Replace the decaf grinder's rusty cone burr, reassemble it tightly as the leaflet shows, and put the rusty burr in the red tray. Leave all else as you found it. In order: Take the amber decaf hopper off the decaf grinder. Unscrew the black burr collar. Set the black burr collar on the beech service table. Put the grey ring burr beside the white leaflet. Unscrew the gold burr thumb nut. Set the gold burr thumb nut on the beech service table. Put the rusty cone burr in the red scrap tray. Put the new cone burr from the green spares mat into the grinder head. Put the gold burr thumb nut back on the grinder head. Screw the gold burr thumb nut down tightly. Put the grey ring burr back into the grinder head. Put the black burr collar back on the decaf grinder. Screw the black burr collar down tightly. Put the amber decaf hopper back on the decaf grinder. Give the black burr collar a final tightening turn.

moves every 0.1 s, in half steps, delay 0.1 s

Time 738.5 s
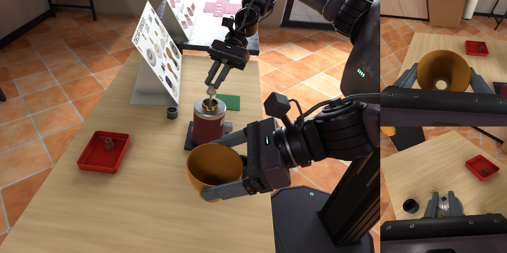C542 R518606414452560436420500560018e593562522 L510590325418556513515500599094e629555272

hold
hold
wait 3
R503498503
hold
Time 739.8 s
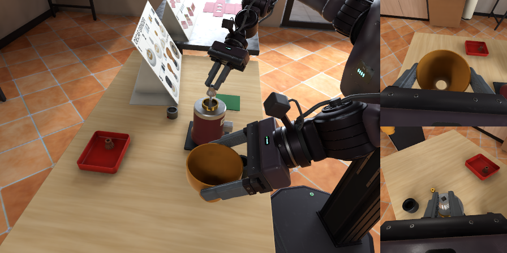C542 R518607414452561437420500560018e592562521 L510590324418556513515500599094e629555272

R503510500
R503510503
R503508503
R503508500
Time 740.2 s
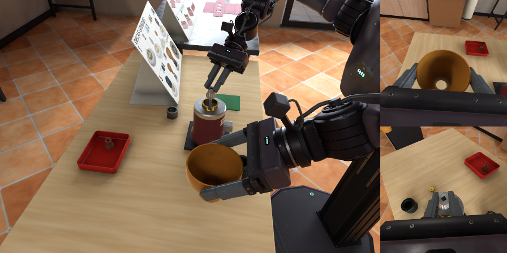C542 R518609414452561437421500561018e592562522 L510590324418556513515500599094e629555272

R503510500
R503510500
R501508502
R501510502
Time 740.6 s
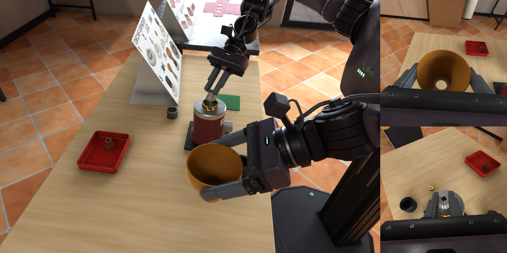C542 R518612414452561437421500561018e592563521 L510590324418556513515500599094e629555272

R503510500
R503510500
R503508500
R503508500
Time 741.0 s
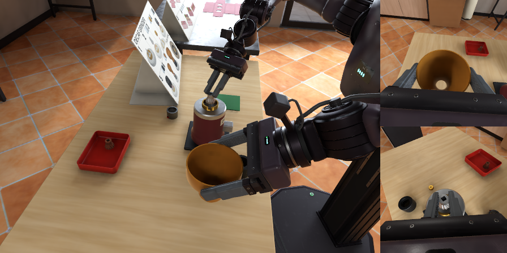C542 R518614414452561437421500561018e592564521 L510590324418556513515500599094e629555272

R503510500
R501510502
R501510502
R501508502
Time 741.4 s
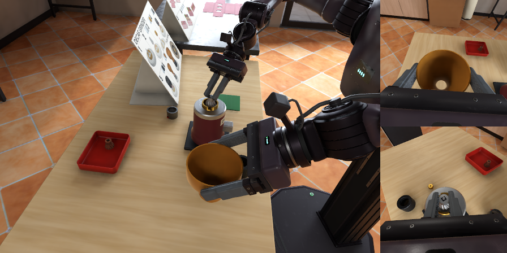C542 R518617414452561437421500561018e592564521 L510590324418556513515500599094e629555272

R503506500
hold
hold
R503502500500500500519
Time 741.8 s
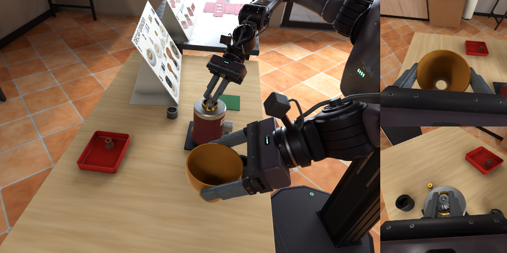C542 R518618414451561437421500561018e592565521 L510590324418556513515500599094e629555272

hold
hold
R503500500
hold
hold
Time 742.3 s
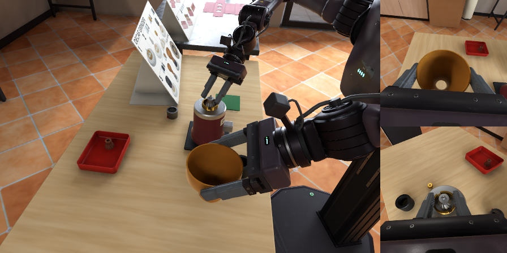C542 R518618414451561437421500561037e592565521 L510590324418556513515500599094e629555272

R501486502
R501464502
R501458489509496498500
R495470467523488499500e440456457
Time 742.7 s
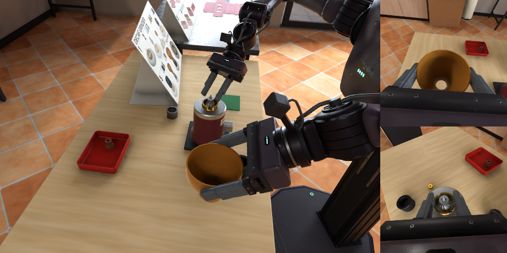C542 R518613414452561438421500561037e590563521 L510590324418556513515500599094e629555272

R488496444538480498500
R483528427551472495500
R484548415556466491500
R485558417555462489500
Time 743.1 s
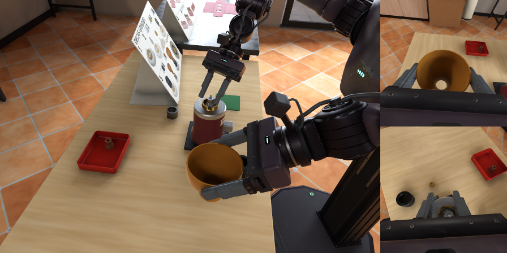C542 R515616401464580452411486543037e568550497 L510590324418556512515500599094e629555272

R489566424553460488500
R493576434551458485500
R496586445545458482500
R498596459539460481500
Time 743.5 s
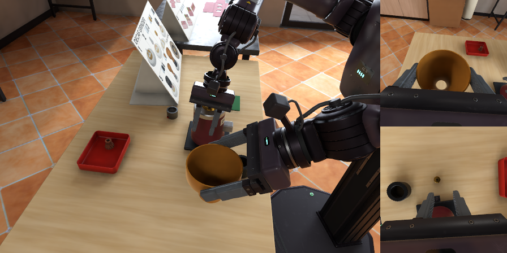C542 R512632385485597480401486507037e556547458 L510590324418556513515500599094e629555272

R499588472531464484500
R500570484521474487500
R502542493512484492500
R503516500
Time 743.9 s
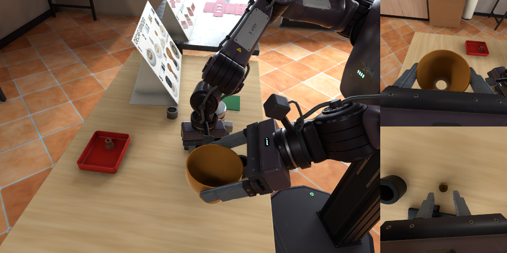C542 R512650379500600500402500482037e557556434 L510590324418556513515500599094e629555272

R503502503
hold
hold
R501518502
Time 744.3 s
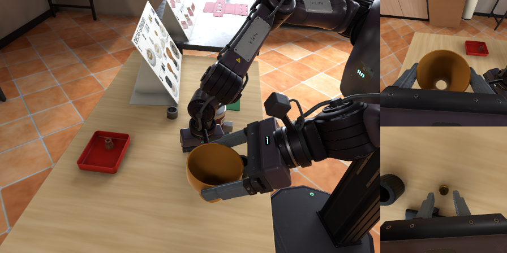C542 R512651379500600500402500481037e557556434 L510590324418556513515500599094e629555272

R503536503
R503538503
R501526504
R503512503
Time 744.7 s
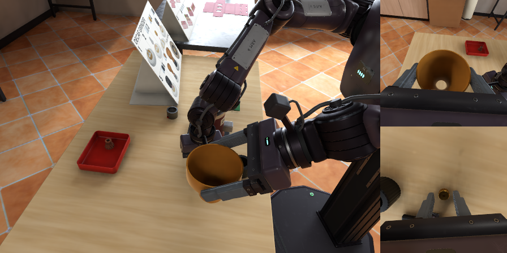C542 R512658378500600500402500481037e557561433 L510590324418556513515500599094e629555272

R503502503
hold
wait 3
R502498506
hold
